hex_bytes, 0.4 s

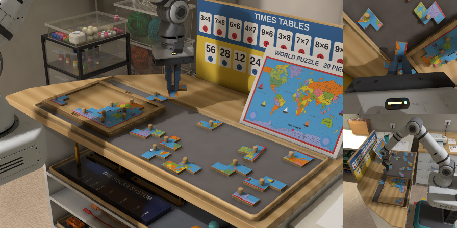R 2 568 1348, 0 100 -1, -97 0 -25, 10. Base. Camera 667, 0 44 90, 100 0 0

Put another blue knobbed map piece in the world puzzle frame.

77A8B27FF7F7809D8AF14800800800
